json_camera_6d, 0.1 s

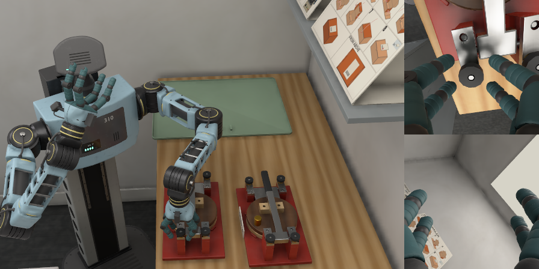R -278 -151 1237, 36 -93 -5, -43 -12 -90, 99, tips 19 -58 131, 19 58 131, -19 58 131, -19 -58 131. L -65 297 1489, 0 78 63, 99 9 -12, 37, tips 19 27 131, 19 -27 131, -19 -27 131, -19 27 131. Base. Camera 1282, 0 -78 -63
{"right": {"position": [-0.278, -0.151, 1.237], "rotation": [-0.830, -0.342, 0.440, -0.426, -0.120, -0.897], "gripper": 0.099, "thumb": [0.019, -0.058, 0.131], "index": [0.019, 0.058, 0.131], "middle": [-0.019, 0.058, 0.131], "ring": [-0.019, -0.058, 0.131]}, "left": {"position": [-0.065, 0.297, 1.489], "rotation": [0.151, -0.619, 0.770, 0.989, 0.092, -0.119], "gripper": 0.037, "thumb": [0.019, 0.027, 0.131], "index": [0.019, -0.027, 0.131], "middle": [-0.019, -0.027, 0.131], "ring": [-0.019, 0.027, 0.131]}, "base": [0.000, 0.000, 0.000]}

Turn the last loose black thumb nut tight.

{"right": {"position": [-0.278, -0.151, 1.238], "rotation": [-0.830, -0.342, 0.441, -0.427, -0.120, -0.896], "gripper": 0.100, "thumb": [0.019, -0.058, 0.131], "index": [0.019, 0.058, 0.131], "middle": [-0.019, 0.057, 0.131], "ring": [-0.019, -0.058, 0.131]}, "left": {"position": [-0.063, 0.299, 1.486], "rotation": [-0.459, -0.541, 0.705, 0.888, -0.293, 0.353], "gripper": 0.037, "thumb": [0.019, 0.027, 0.131], "index": [0.019, -0.027, 0.131], "middle": [-0.019, -0.027, 0.131], "ring": [-0.019, 0.027, 0.131]}, "base": [0.000, 0.000, 0.000]}
